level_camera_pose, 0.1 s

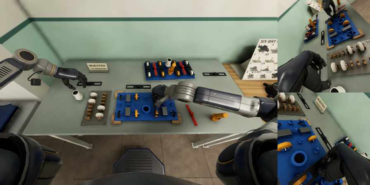R 105 528 315, 0 100 0, -51 0 86, 5, tips 15 32 124, 15 61 126, 6 44 65, -10 41 59, -21 41 53. L -346 474 371, 0 100 0, -93 0 -35, 40, tips 15 -19 124, 21 -74 125, 4 -74 125, -13 -75 121, -28 -77 110. Base. Head 0 55. Camera 1446, 0 82 57, 100 0 0
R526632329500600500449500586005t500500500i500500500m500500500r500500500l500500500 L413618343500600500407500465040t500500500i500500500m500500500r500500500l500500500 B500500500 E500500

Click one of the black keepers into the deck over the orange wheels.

R526634328499600500449500586000t501506498i501494498l501500500
